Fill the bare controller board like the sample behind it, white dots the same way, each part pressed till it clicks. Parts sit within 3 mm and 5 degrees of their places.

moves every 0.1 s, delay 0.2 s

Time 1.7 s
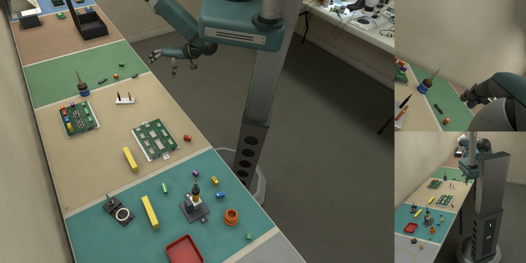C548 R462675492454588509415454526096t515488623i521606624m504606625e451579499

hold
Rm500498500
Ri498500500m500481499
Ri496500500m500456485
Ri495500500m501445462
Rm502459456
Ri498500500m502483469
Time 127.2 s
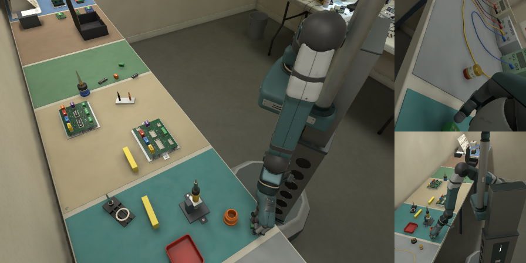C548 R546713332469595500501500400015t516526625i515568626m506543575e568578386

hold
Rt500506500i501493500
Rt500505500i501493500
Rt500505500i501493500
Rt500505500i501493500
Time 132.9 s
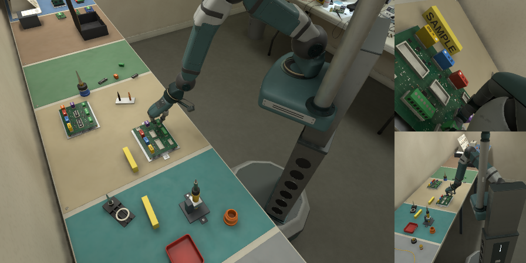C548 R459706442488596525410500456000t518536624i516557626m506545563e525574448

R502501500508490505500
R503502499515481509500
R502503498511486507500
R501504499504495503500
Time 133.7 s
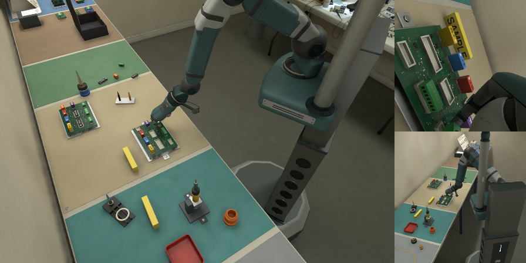C548 R459707442473590535420500440000t511537623i517557626m506545563e524575447

hold
hold
R500507500t511537480i508462476
R501512500t512539478i509460474
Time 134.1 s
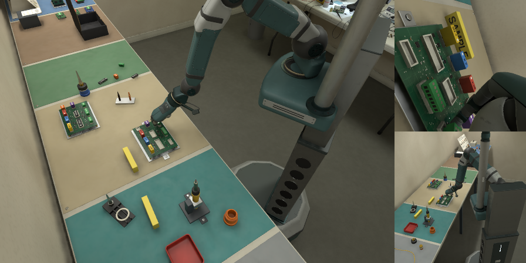C548 R459708442473590535420499440000t511536623i516557625m506545563e523576447

R501516501t512540478
R500519501t511539478
R500519501
R500517501
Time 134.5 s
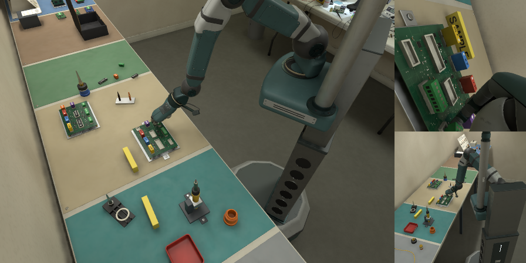C548 R459709442472589535420498440000t509538622i516557625m506545563e523577446

R499505500t514537480
R499495500
R500494500
hold
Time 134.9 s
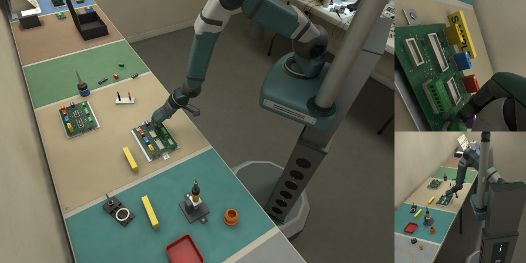C548 R459710442472589535420499440000t501541620i517554625m506545563e522578446

Rt522525487i505479485
Rt510514492i499501503
Rt509513493
Rt505481511i494527517m500497512
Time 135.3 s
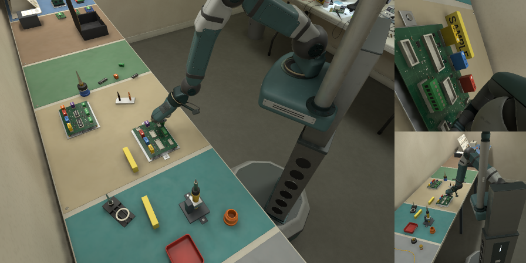C548 R459708442473590535420499440000t509560613i523522605m506547562e523576447

hold
Rt505483509m500498510
hold
hold
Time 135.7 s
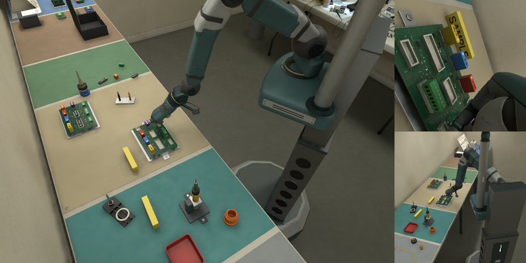C548 R459708442473590535420500440000t509550620i519537620m506544571e523576447

Rt505493504i498512505
Rt506495502i499509504m500500498
R500498500t506495502
R500491500t506489502i500513504m500500499
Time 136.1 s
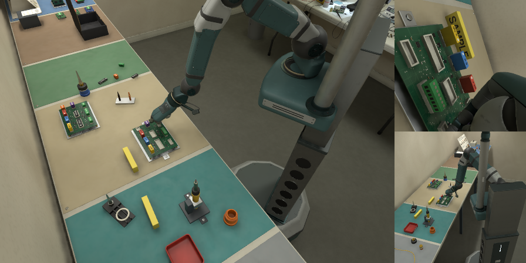C548 R459708442473590535420500440000t508550621i519541622m506544574e523576447

R499484504500501498500t505481503i499522504m500500501
R496483514501503491500t504477503i499525504m500500502
R492485525502505483500t504481503i499524503
R489490534502506477500t502491501i499510500
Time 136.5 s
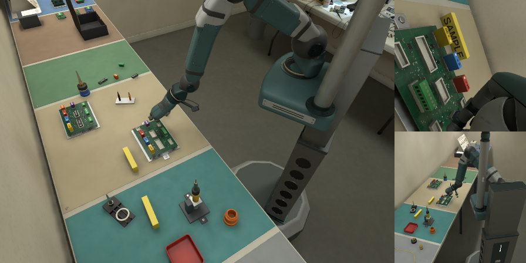C548 R459704443476590536419502441000t510539622i518552625m506544573e525573447

R488495540501508473500
R487497543501508472500i499500499
R488497542500507472500t501499500
R490498539499507475500i499501500
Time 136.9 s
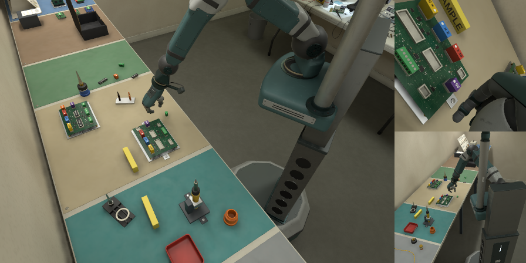C548 R455700458512592538419531450014t513526624i517567626m506544574e526572454

R492499533498506479500t501500500
R495499523499504485500i499500500
R497499513499502491500i499500500
R499499506
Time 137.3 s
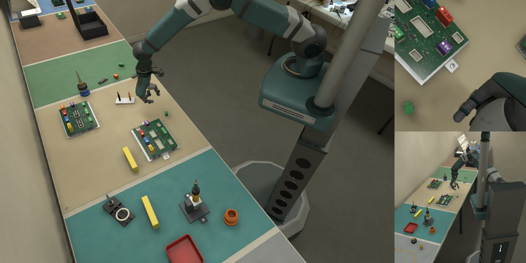C548 R453699473545582534430557456015t514526624i516568626m506544574e518585462

hold
hold
R502501497500501503500
R505503495501503507500
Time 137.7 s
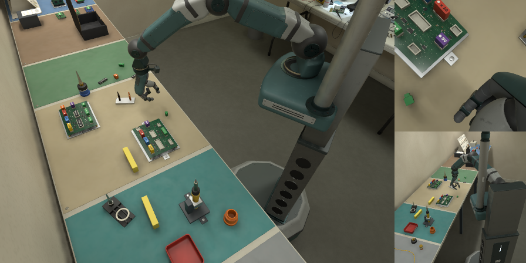C548 R452699475550580533433560456015t514526624i515568626m506544574e517590465

R510505491501506512500
R515506488501509518500
R519508485500511524500
R521510483498512527500
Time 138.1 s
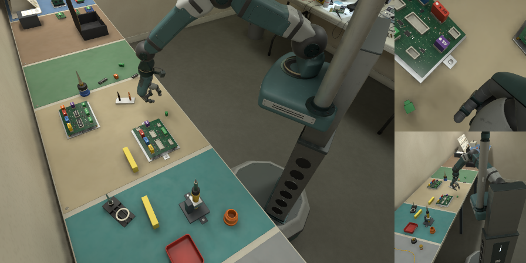C548 R455701472541586531423551461015t514526624i515568626m506544574e519584463

R521510483497511527500
R520511484496509525500
R515514488496507519500
R510517492497504513500
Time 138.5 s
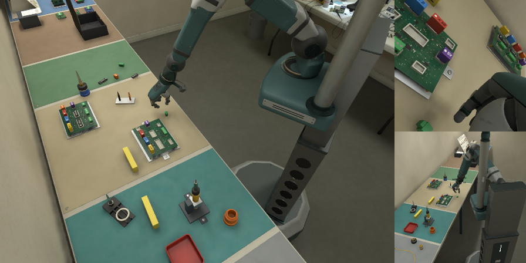C548 R462705465510597524405516475015t514526624i515568626m506544574e526572461

R504517495498502506500
R501514498
R500508500
R500503500
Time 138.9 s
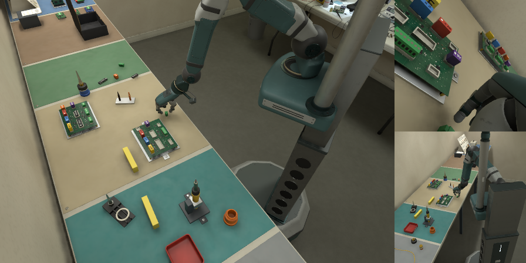C548 R465712462496598520402500480015t514526624i515568626m506544574e524576459

hold
hold
Rt501504501i500494500
hold
Rt501505500i500494500
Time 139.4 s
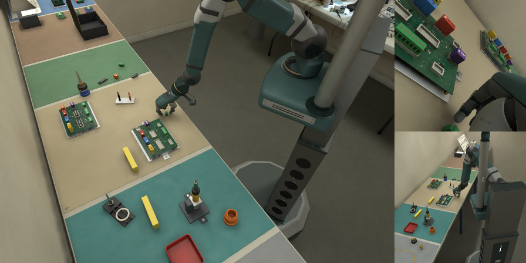C548 R465713462496598520402500480015t514526624i515568626m506544574e522577459

Rt500506500i500494500
Rt500506500i500494500
Rt500505500i501493500
Rt500501499i500497499
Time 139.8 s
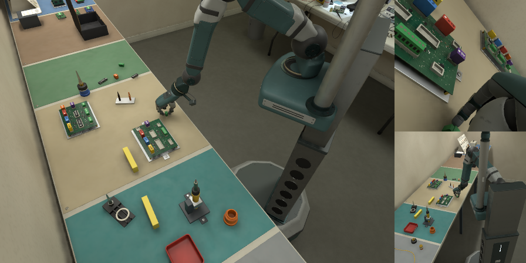C548 R465713462496598520402500480006t515531625i515561626m506544574e522577459

Rt500505498i501494498m500500498
Ri501495498m500500497
Rt501507499i501495499m500500497
Rt501506499m500500497
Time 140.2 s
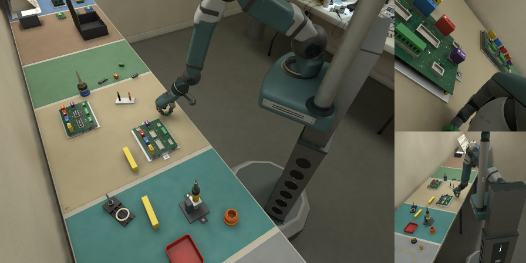C548 R465713462496598520402500480003t515533624i516557626m506544573e522577459

R500499501498502500500
R500499502496506500500
R500500502493510499500i501494498m500500498
R500500502490515499500
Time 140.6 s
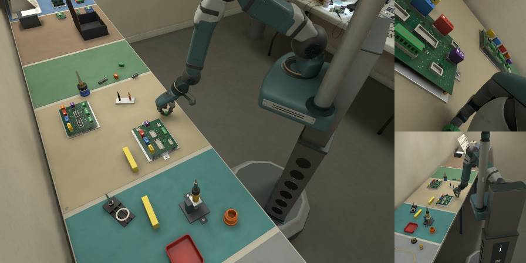C548 R465713462497598518401500483002t515534625i516558626m506544570e522577459

R500500503487518500500
R500500504486521501500
R500501504485521501500
R501501503485521502500
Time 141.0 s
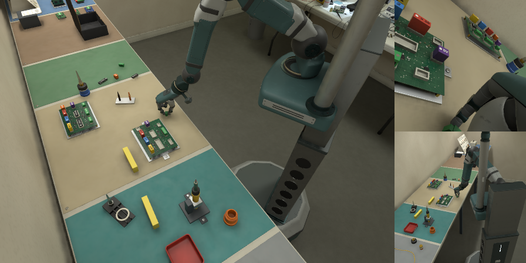C548 R465713462499600502400499506002t515534625i516558626m506544568e523577461

R502501502487519503500
R502501502488516504500
R502501502491513504500
R501501502493510504500
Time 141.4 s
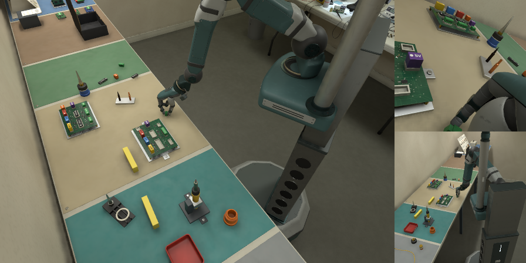C548 R465713463493598482406500535002t514534625i516558626m506544568e522578463

R501501501495507503500
R501501501497504501500
R500501501498502500500
R500501500
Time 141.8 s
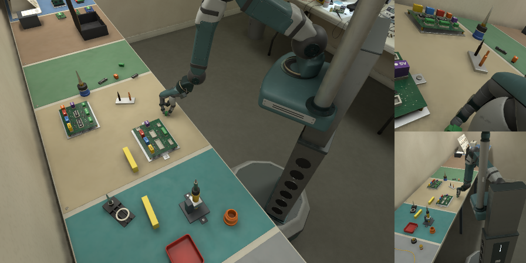C548 R466713463486595474412500547002t514534625i516558626m506544568e522579463

Rt503505498
hold
Rt502504499i500496499
R500500500t500501500i500499500
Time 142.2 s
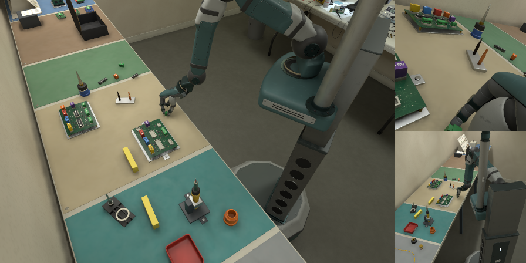C548 R466713463485595473413500549002t515534624i516558626m506544568e522579464

Rt499499500i500501500
Rt499497500i500503500
Rt500495500i500505499
R500499500t500495500i499506499m500500502
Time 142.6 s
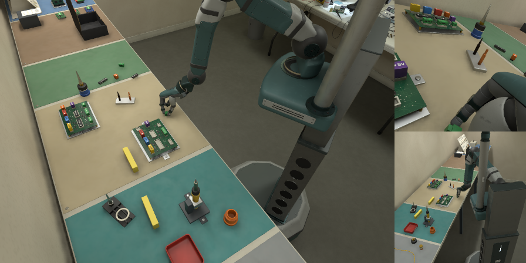C548 R466713463485595473412500548004t515533624i516559626m506544568e522579464

Rt501499500i499504500m500499503
Rm500499504
Rm500499503
Rt500506500i500493500m500500503
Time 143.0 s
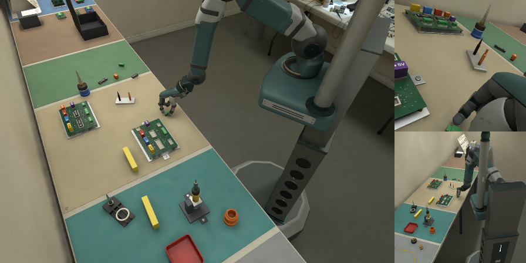C548 R466713463486595473412500548010t515529624i515564626m507543571e522579463

hold
Rt500505500i501492500
Rt500505500i501492500
Rt500503499i501494498m500500499
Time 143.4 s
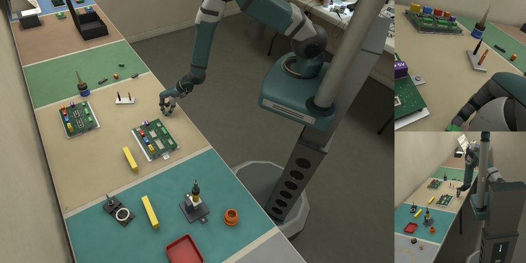C548 R466713463485595473412500548003t515533625i515559626m507543574e522579464

Rt501504498m500500497
R500501500499501501500
R500500501498503502500i501497499m500500497
R502500501495507503500t500504499m500500497
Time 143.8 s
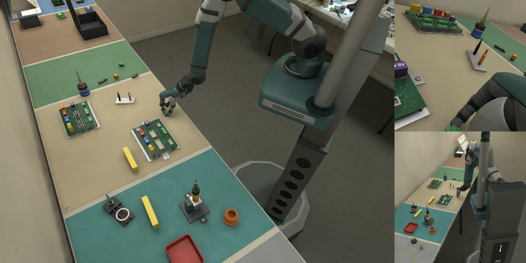C548 R466713463485595473413500549002t515533625i516557626m507543572e522579464

R502501501491511506500
R502502501488514509500
R503503502486516511500
R504502502486515512500
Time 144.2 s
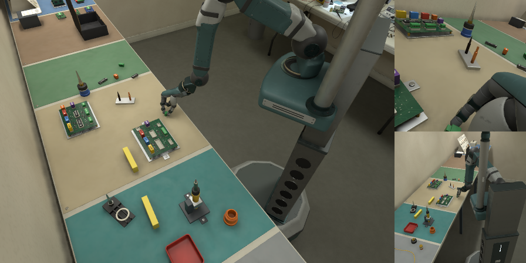C548 R466713463475591466419499559002t515533624i516558626m507543569e521580464

R504502501488512512500
R503503501489510511500
R502503501491508509500
R501502501494505507500
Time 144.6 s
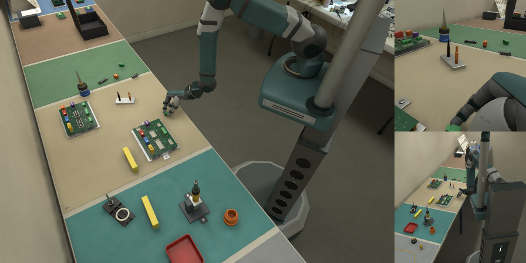C548 R466714463453577457433500574002t515534624i516558626m507543569e518586465

R501501500496503505500
R500500500498502503500
hold
hold
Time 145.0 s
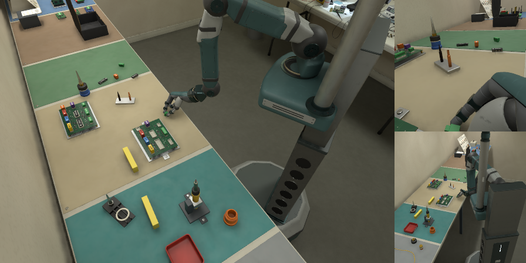C548 R466714463443568455438500579002t515533624i516558626m507543569e516592466

hold
Rt501502499i500498499
Rt499500500i500499500
Rt500498500i500502500
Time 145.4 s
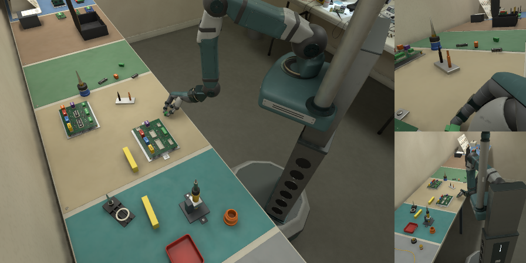C548 R466714463442568455439500579002t515533624i516558626m507543569e516592466

Rt500496500i500504500
Rt500490500i499512499m500500501
Rt500493500i499510499m500500502
Rt500497500i499506500m500499503
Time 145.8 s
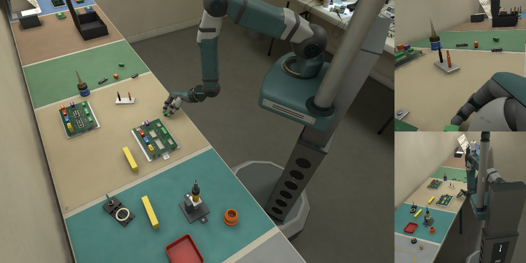C548 R466714463442568455439500579007t515530624i516561626m507543569e516592466

Rm500500502
Rm500500502
Ri500499500m500500502
Rm500500502
Rm499501502
hold
R500495500
R501486500
